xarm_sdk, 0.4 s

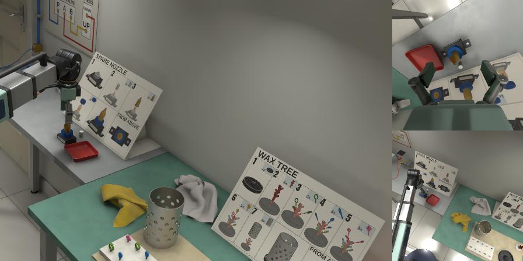R 648 240 101, 0 0 -100, 38 92 0, 96. Camera -167 -1031 922, 69 55 -47, 68 -71 17
arm.set_servo_cartesian([648.4, 240.1, 100.9, -180.0, 0.0, 157.5])
arm.set_gripper_position(850)

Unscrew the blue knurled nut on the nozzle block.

arm.set_servo_cartesian([649.0, 233.7, 60.8, -179.9, 0.0, 97.5])
arm.set_gripper_position(531)
